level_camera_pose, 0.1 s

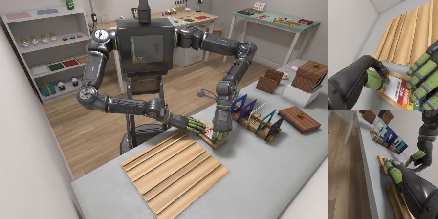R 103 704 680, 24 97 0, 97 -24 4, 30, tips 56 104 75, 27 144 97, 5 154 102, -17 145 97, -40 121 88. L 235 644 591, 0 100 2, 15 -1 99, 11, tips 17 -32 125, 24 -58 125, 5 -57 124, -10 -42 56, -22 -42 51. Base. Camera 683, 1 63 77, 100 -1 0
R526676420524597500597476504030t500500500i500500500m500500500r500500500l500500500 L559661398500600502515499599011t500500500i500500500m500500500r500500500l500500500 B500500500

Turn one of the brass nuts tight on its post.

R525677420520598500598480504026m500493507r500498502l500502497 L559661398500600501484499599020t499504499i500494500m500493500r500500503l500502503
